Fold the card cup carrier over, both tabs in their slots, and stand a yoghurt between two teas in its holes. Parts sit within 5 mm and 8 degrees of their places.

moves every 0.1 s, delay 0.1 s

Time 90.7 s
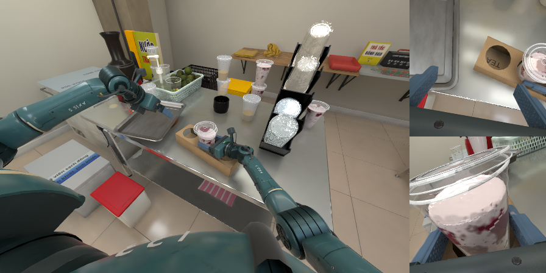C542 R499621380426520564566506575087e552590273 L456583378529580552587500451106e388555299 E518542

R500497499 L520509510499504501496
R500493500 L523509510499504501500
R501487500 L523509510500504500496
R504486497 L523509511500504500500
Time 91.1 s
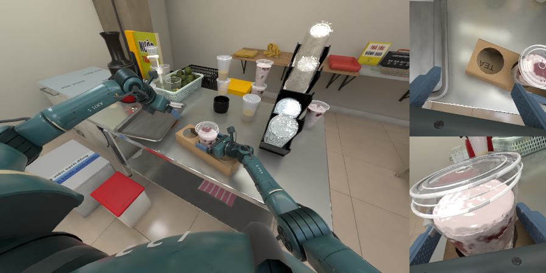C542 R499619380426520564566506575106e553591272 L464586382531581550585500447102e394558304 E518542

R508487493 L524510511500504500496
R517489487 L524510511500504500500
R524491480 L523509511499504501496
R527491476 L523509510499505501500
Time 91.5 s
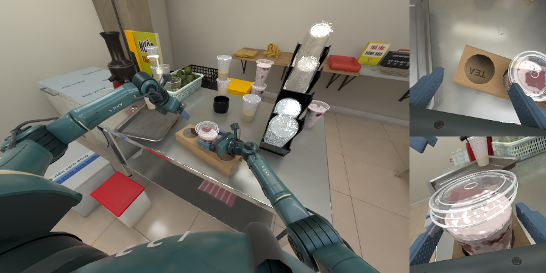C542 R505613375426520564567506574106e564598265 L476591387535581547581500441090e405563312 E518542

R528490475500500500504 L523509510500504500496
R528487476498502496500e533508478 L521508510500503500500
R526484478497503492500e533502482 L518507508500503500496
R521484483497504491500 L513505506500503500500
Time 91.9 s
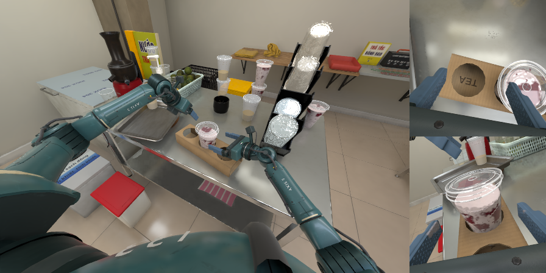C542 R516609365428524565568505573110e575601257 L485594391537582544577500436086e412564315 E518542

R515486489497503492500 L509503504500502500496
R508492495498502495500 L505501502
L501501501500500500496
R500500500 L500500500
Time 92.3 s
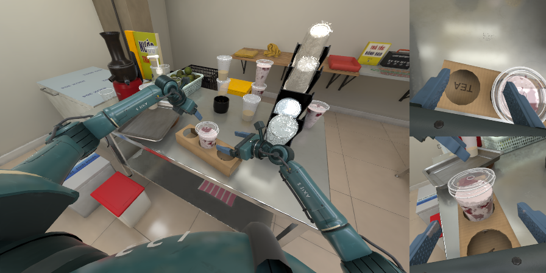C542 R523603360435534568572500569110e583600253 L489596393538582543575500434078e416565317 E518542

L500500500500500500496
hold
L500500500500500500496
hold
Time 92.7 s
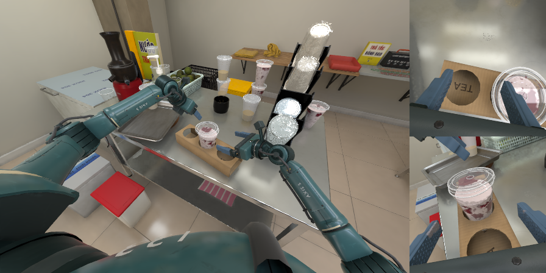C542 R523603360435535568572500569110e584600253 L489596393538582543575500434066e416565317 E518542

L500500500500500500496
hold
L500500500500500500496
hold
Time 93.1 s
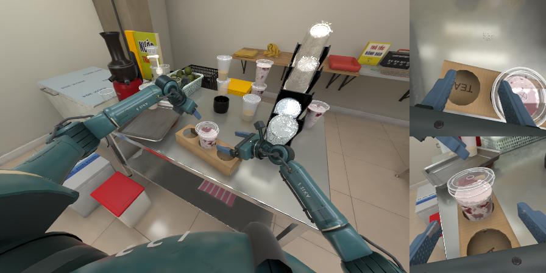C542 R523603360435534568572500569110e584600253 L489596393538582543575500434062e416565317 E518542

L500500500500500500496
hold
L500500500500500500496
hold
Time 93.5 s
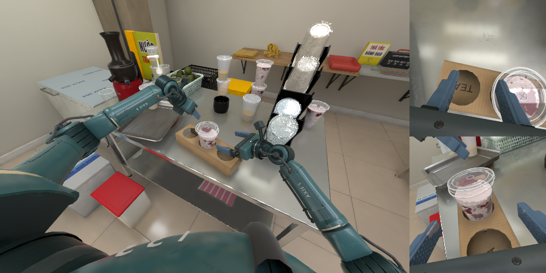C542 R523603360435534568572500569110e583600253 L489596393538582543575500434050e416565317 E518542

L500500500500500500496
hold
L500500500500500500496
hold
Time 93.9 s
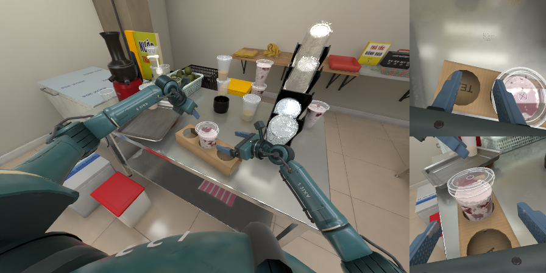C542 R523603360435534568572500569110e583600253 L489596393538582543575500434046e416565317 E518542

L500500500500500500496
hold
L500500500500500500496
hold
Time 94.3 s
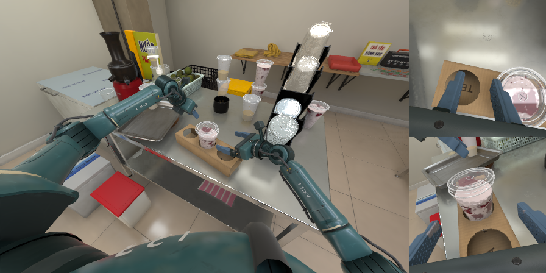C542 R523603360435534568572500569110e583600253 L489596393538582543575500434038e416565317 E518542

L500500500500500500496
hold
L500500500500500500496
hold
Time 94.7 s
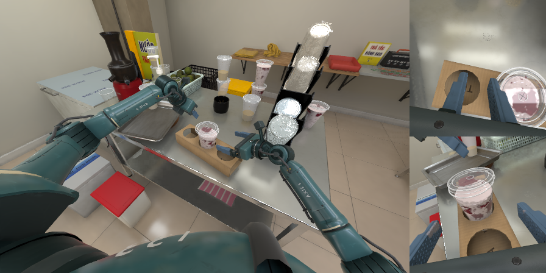C542 R523603360435534568572500569110e584600253 L489596393538582543575500434030e416565317 E518542

L500500500500500500496
hold
L500500500500500500496
hold
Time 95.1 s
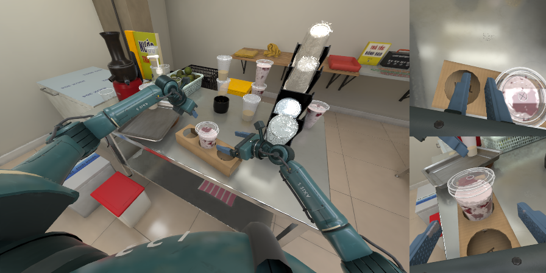C542 R523603360435534568572500569110e584600253 L489596393538582543575500434022e416565317 E518542

L500500500500500500496
hold
L500500500500500500496
hold
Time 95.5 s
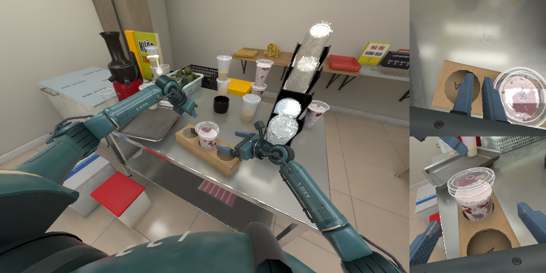C542 R523603360435534568572500569110e584600253 L489596393538582543575500434014e416565317 E518542

L500500500500500500497
hold
L500500500500500500497
L501504499
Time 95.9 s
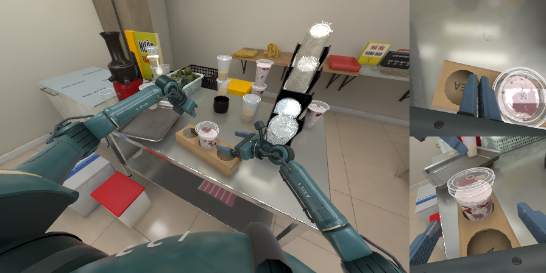C542 R523603360435534568572500569110e584600253 L489596393538582543575500434004e416565317 E518542

L503513497
L505519496
L505518496501500500500
L503515497
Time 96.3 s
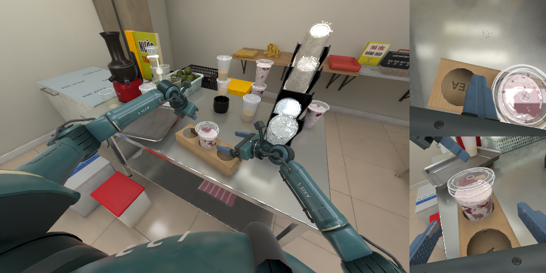C542 R523603360435534568572500569110e584600253 L491602392538582543575500434000e416568316 E518542

L502512497
L502509497
L503505497
L503501497
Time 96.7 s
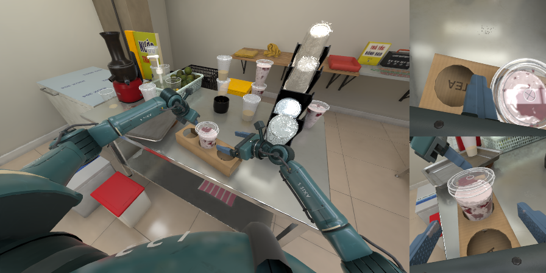C542 R523603360435534568572500569110e584600253 L492606391538582544575500434000e416570316 E518542

L503500497
L503500497
L503500496
L503500496
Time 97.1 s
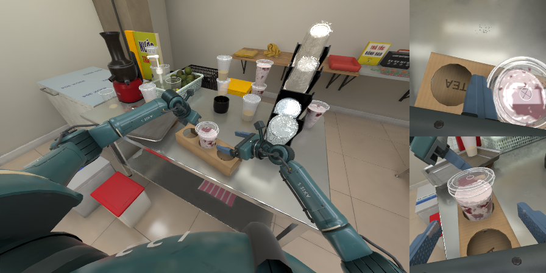C542 R523603360435534568572500569110e584600253 L493607389538582544575500434000e417570315 E518542

L503500497
hold
L501500499
hold
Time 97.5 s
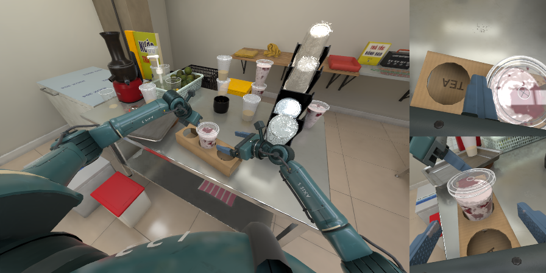C542 R523603360435534568572500569110e583600253 L494607388538582544575500434000e417570315 E518542

hold
L499493501
L499485502499500500530
L503480499
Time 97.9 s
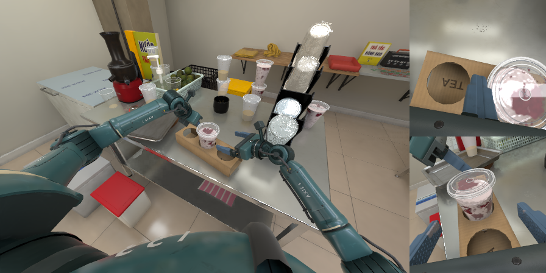C542 R523603360435534568572500569110e584600253 L494605388538582543575500434000e417569316 E518542

L510481493
L519489486
L524497482
L521502484
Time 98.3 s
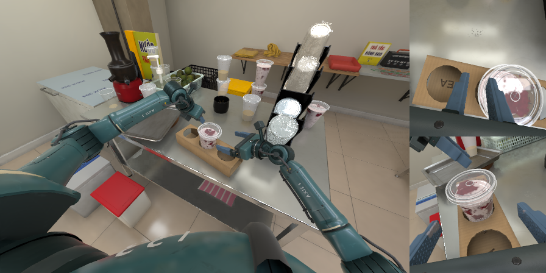C542 R523603360435534568572500569110e584600253 L500598384538582543575500434030e420568318 E518542

L515505487
L511507490
L508507494
L505504497
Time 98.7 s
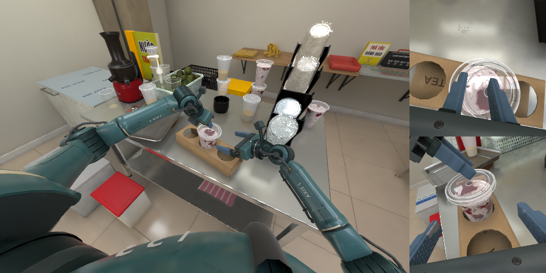C542 R523603360435534568572500569110e583600253 L506600379538582543575500434030e421570318 E518542

hold
hold
hold
hold
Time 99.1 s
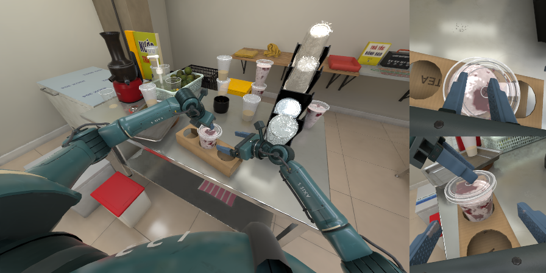C542 R523603360435534568572500569110e584600253 L507601378538582543575500434030e422570318 E518542

hold
L500503500
L500505500
L499506500
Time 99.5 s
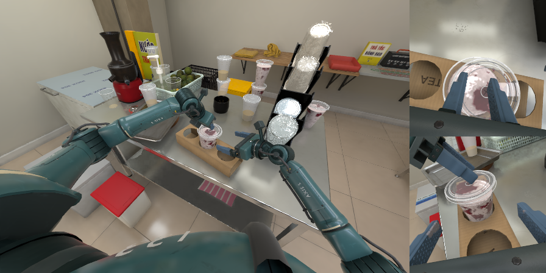C542 R523603360435534568572500569110e584600253 L507601378538582543575500434030e422570318 E518542

L499507500
L500508500
hold
hold
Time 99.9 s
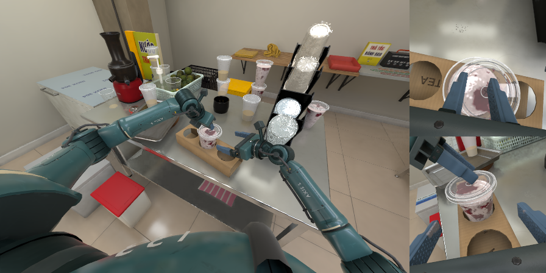C542 R523603360435534568572500569110e584600253 L507601378538581544575500434030e422571318 E518542

R499501502500499500460 L499506500
R498501503500499500460 L499503500
R497501504500499500460 L500499500
R497501504500499500460 L500495500499500501500
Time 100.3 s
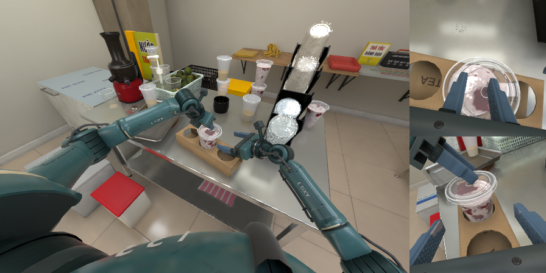C542 R522604361434534567571500570091e583600254 L507601378538582543575500434030e422570318 E518542

R497501503500499500460 L500493500
R497501503500499500460 L500494500
R497501503500499500460 L500497500
R497501503500500500460
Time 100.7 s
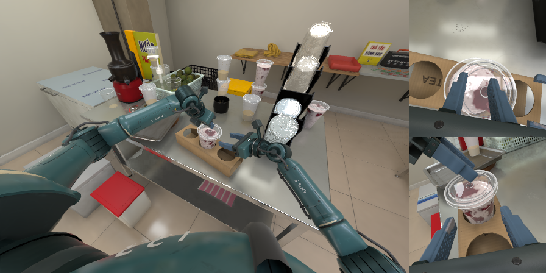C542 R521604362433534566570500571060e582599255 L507599378537582543575500434030e422569318 E518542

R497501503500500500460
R497501503500499500460
R497501503500499500467
R497501503
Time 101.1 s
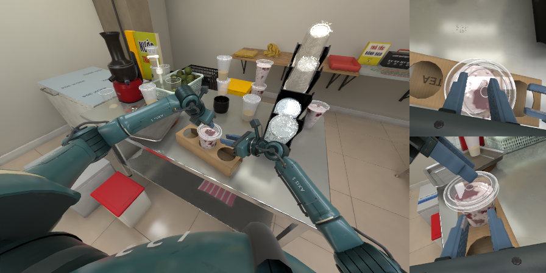C542 R520604364432534565569500572019e581599257 L507599378537582543575500434030e422569318 E518542

R497501503500499500500
R498501503
hold
hold
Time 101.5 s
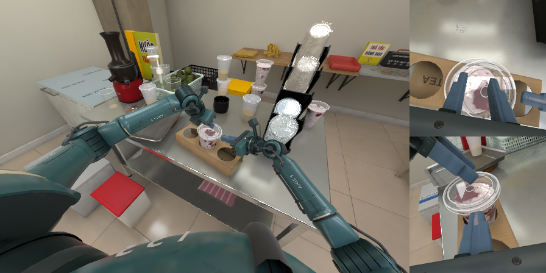C542 R519605365432534565569500573000e580598258 L507599378537582543575500434030e422569318 E518542

hold
R496500501
R492499502
R493499503
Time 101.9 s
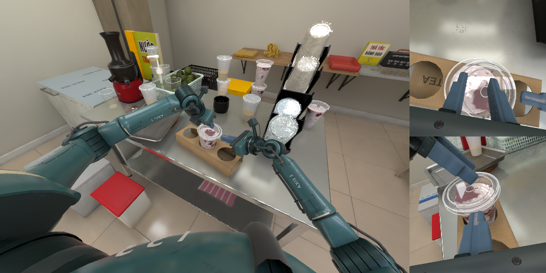C542 R518605365432534565569500573000e579598259 L507599378537582543575500434030e422569318 E518542

R496500503
R497500503
R497500503
R497500504
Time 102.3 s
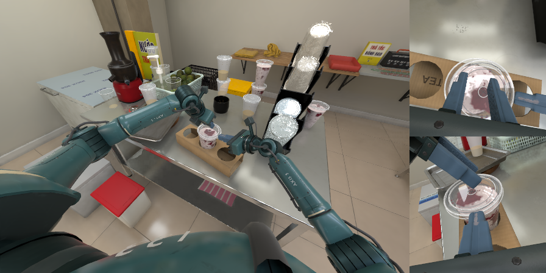C542 R516605366432534565569500573000e578598260 L507599378537582543575500434030e422569318 E518542

R497500504
R497500503
R498500503
R499500502
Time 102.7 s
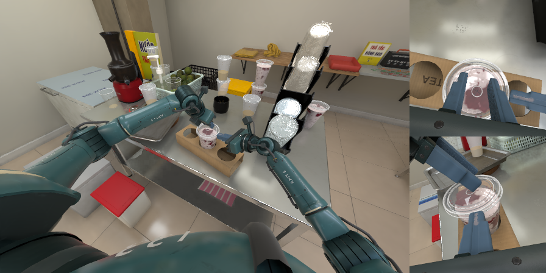C542 R514605368432534565569500573000e576597262 L507599378537582543575500434030e422569318 E518542

hold
R500500500
hold
hold
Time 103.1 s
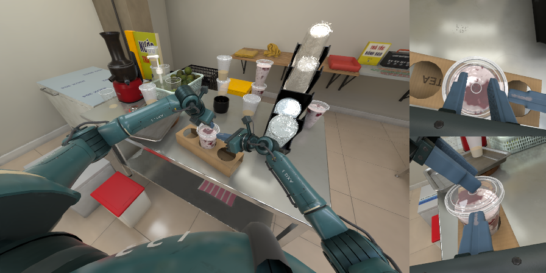C542 R514605368432534565569500573000e576597262 L507599378537582543575500434030e422569318 E518542

R502500498 L500501500
R505500496 L501502499
R507500495 L501504499
R508500494 L501506499
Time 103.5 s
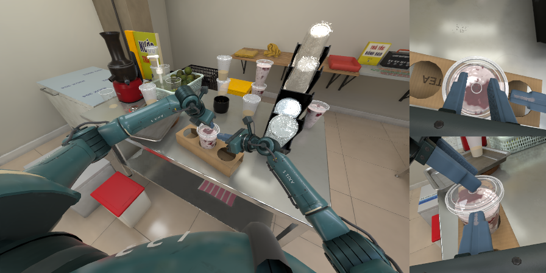C542 R515605367432534565569500573000e577597261 L507599378537582543575500434030e422569318 E518542

R507500494 L500506499
R505500495 L500504499
R502500497 L500502500
hold
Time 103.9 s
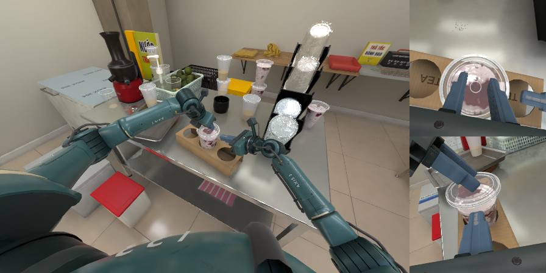C542 R518604365432534565569500573000e580598258 L507602377537582543575500434030e422570318 E518542

hold
hold
L500502500
L500504500
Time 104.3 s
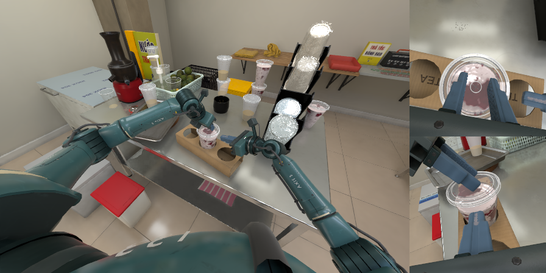C542 R518605365432534565569500573000e580598258 L507602377537582543575500434030e422571317 E518542

L500507500
L500509500
L499510500
L499511500
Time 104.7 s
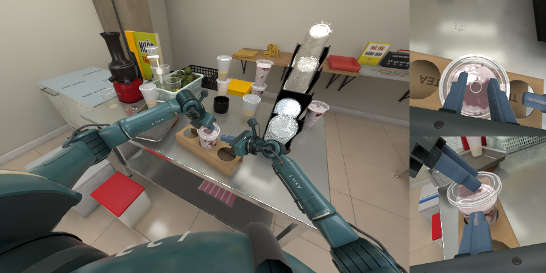C542 R518604365432534565569500573000e580598259 L507602378538582543575500434030e422571318 E518542

L499512500
L499513500
hold
hold
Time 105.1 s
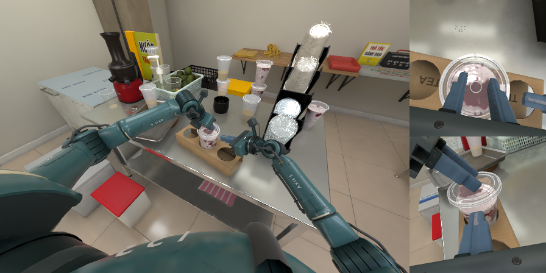C542 R518604365432534565569500573000e580598259 L507602378538581544575500434030e422571318 E518542

hold
hold
L499515499
L499517499
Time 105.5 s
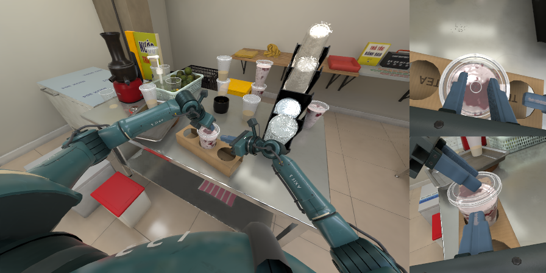C542 R518604365432534565569500573000e580598259 L507602378539581544575500434030e422571318 E518542

L499519500
R501501502 L499520500
L499522500
hold
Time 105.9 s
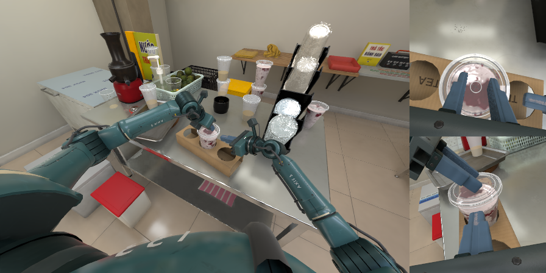C542 R518604365432534565569500573000e580598259 L507602378539580545575500434030e422572318 E518542

L499523499
hold
L498524500
hold
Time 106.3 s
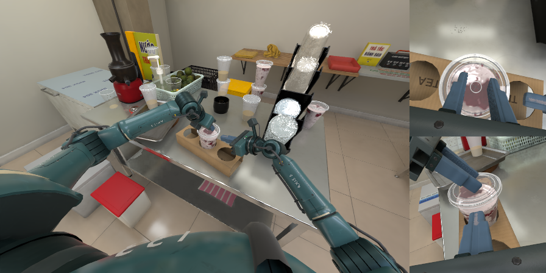C542 R518604365432534565569500573000e580598259 L508602378540580545575500434030e421572318 E518542

hold
hold
R502500501499500500540 L499518500
R504498499499500500540 L499512500
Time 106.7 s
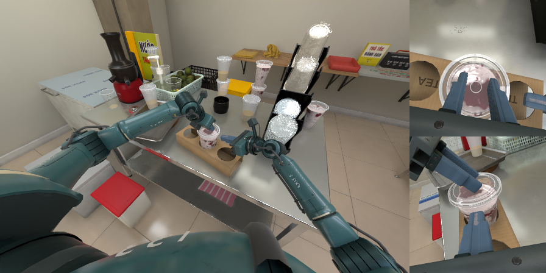C542 R518604365432534565569500573000e580598259 L507602378540580545575500434030e422572318 E518542

R506496497500500500540 L500501500
R507495495500500500540 L500489501
R507494493500500500540 L499474502
R507493493500500500540 L495466503500500500540
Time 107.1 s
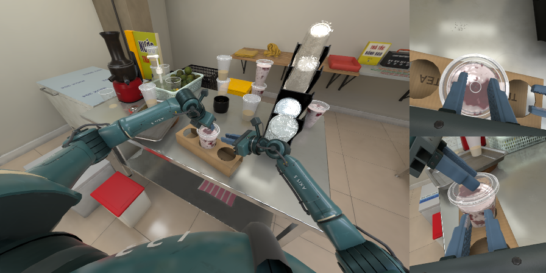C542 R521602362432535565569500572029e583598256 L507599378537582543575500434030e422569318 E518542

R506494494500499500540 L480469506500500500540
R505496495500499500540 L465476510500500500540
R503496496500500500540 L464482509500500500540
R502497497500500501540 L473488506499500500540
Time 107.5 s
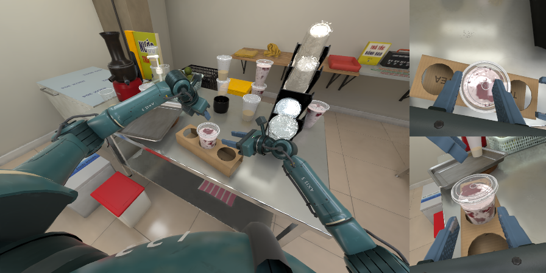C542 R524600360432535564568500573065e586598255 L497586381537582543575500434053e415563317 E518542

R502499499500500500540 L487495504499500500540
L496499502500500500540
R500500500500500500500 L500500500500500500534
L500500500
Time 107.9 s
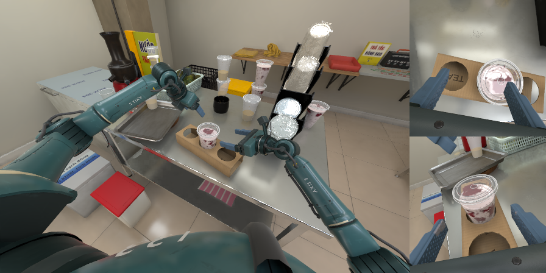C542 R524599359432535564569500573097e586598254 L491584382537583542575500434085e413562317 E518542

hold
hold
L500501500
hold
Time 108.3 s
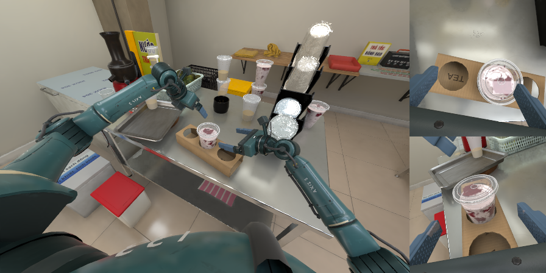C542 R524599359432534564569500573110e586598254 L492584382537583542575500434110e413562317 E518542

hold
R501495488501501503500
R503489476502501505500
R505485470502501506500
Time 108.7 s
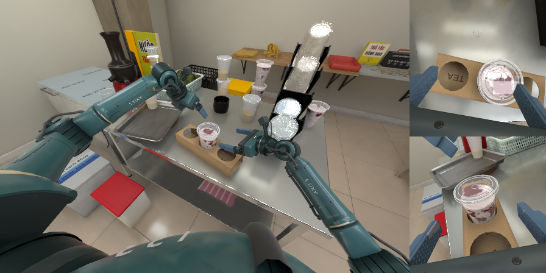C542 R524598357431533565569501572110e587599252 L492584382537583542575500434110e413562317 E518542

R505484468502502507500
R508481465503502508500
R513477461504502508500e511508461
R520473459505503509500e514505457
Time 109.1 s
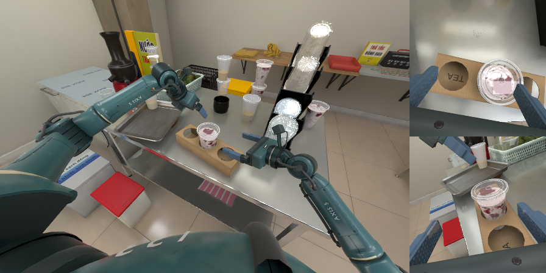C542 R528589340431522569571506570110e594604234 L492584382538583542575499434110e413562317 E518542

R525470460506504510500
R531469463506504509500
R536469466506505508500
R541468470505506507500
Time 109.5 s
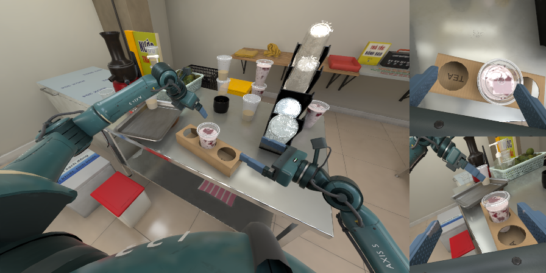C542 R538578325433508574574509567110e600603219 L492584382538583542575499434110e413562317 E518542

R544468473505507507500
R546469476505508506500e509485460
R548470479504508505500e503488464
R549470481503509504500e501488468
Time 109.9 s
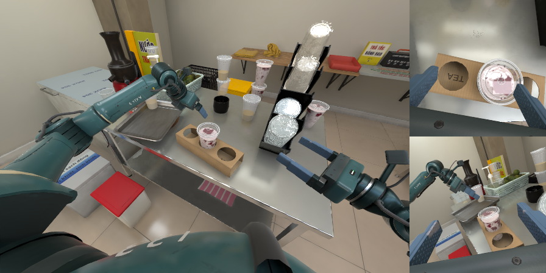C542 R560563310442495581580512558110e607594196 L492584382538583542575499434110e413562317 E518542

R550470481502511504500e499490471
R550470480501512504500e497491473
R550471479500513504500e496491475
R549471478499514503500e495491477
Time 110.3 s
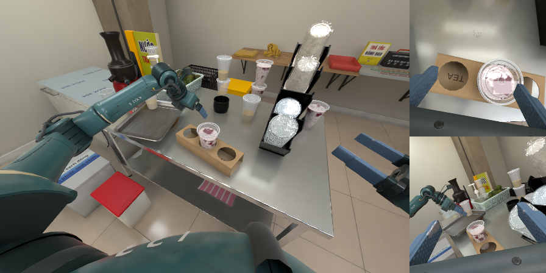C542 R578551302454491588587515547110e607590187 L492584382538583542575499434110e413562317 E518542

R546472477498514503500
R537477479498512503500
R526484484499509503500
R514492492
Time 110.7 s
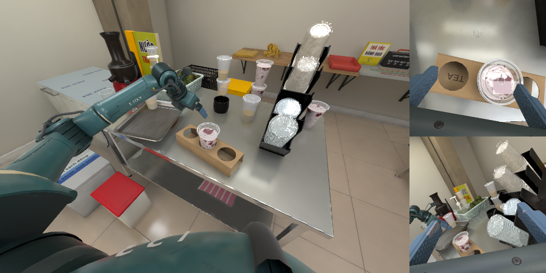C542 R597540292472493596594520529110e605586178 L492584382538583542575500434110e413562317 E518542

R505498498500502501500
hold
R500500500500500500500
hold
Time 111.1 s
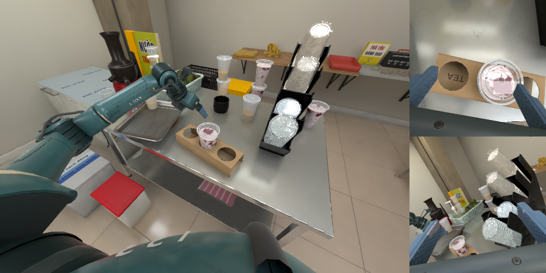C542 R600538290477493597594522524110e604586176 L491584382537583542575500434110e413562317 E518542

hold
B502502503
B506507509
B510512515
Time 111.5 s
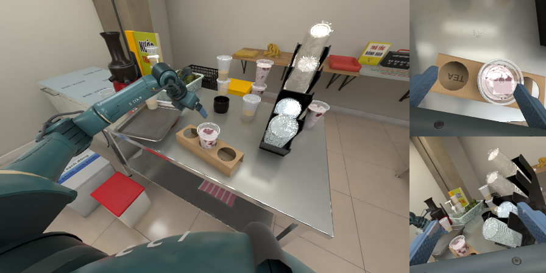C542 R600538290477493597594522524110e604586178 L491584382537583542575500434110e412562318 E518542

L499501501500500500500 B514516520
B517520526
B520524531
B523528535
